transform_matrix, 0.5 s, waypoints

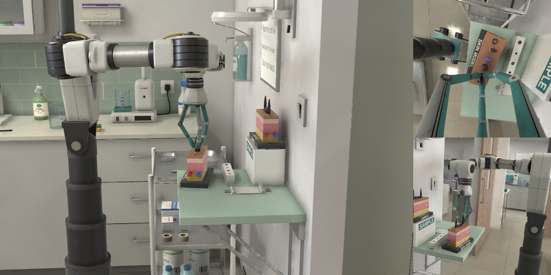R 392 56 138, 2 -2 -100, 97 -23 2, 5, tips 0 -9 198, 7 4 199, -8 5 199. Base. Camera 518 -1808 611, -5 97 -23, 100 5 0
matrix: 0.228 0.973 0.016 0.392 0.973 -0.228 -0.017 0.056 -0.013 0.020 -1.000 0.138; gripper: 0.005; thumb: 0.000 -0.009 0.198; index: 0.007 0.004 0.199; middle: -0.008 0.005 0.199
base: 0.000 0.000 0.000

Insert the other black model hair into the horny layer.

matrix: 0.229 0.973 0.017 0.393 0.973 -0.228 -0.017 0.056 -0.012 0.021 -1.000 0.136; gripper: 0.000; index: 0.006 0.003 0.198; middle: -0.007 0.004 0.198
